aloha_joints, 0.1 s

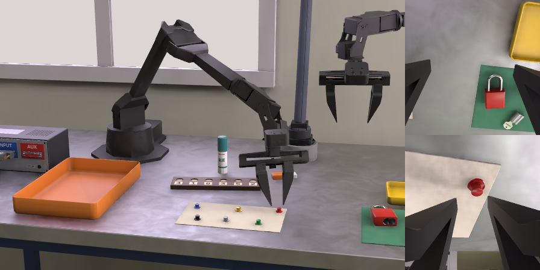R joints 58 37 76 -22 47 56, 414 -9 30, 42 16 -89, -26 96 5, 24. L joints 55 9 85 2 88 58, 286 140 189, -4 1 -100, -6 100 2, 66. Camera 1731 144 537, -94 -23 -26, -23 97 -1
[0.955, 0.165, 1.477, 0.029, 1.536, 1.015, 1.00, 1.011, 0.652, 1.324, -0.384, 0.818, 0.970, 0.37]

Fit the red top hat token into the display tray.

[0.955, 0.165, 1.477, 0.029, 1.536, 1.015, 1.00, 1.017, 0.664, 1.326, -0.391, 0.806, 0.983, 0.37]
